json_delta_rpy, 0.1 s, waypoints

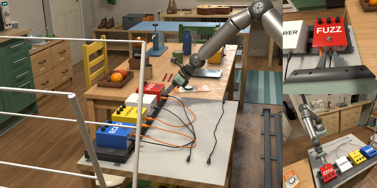R -132 -654 77, 3 -66 -75, -100 -3 0, 23. Base. Camera 1487 -242 712, -88 -30 -36, -31 95 -4

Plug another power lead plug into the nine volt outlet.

{"arm": {"position": {"x": 1.5, "y": 5.2, "z": 11.1}, "rotation": {"roll": 0.1, "pitch": -0.1, "yaw": 0.9}}}
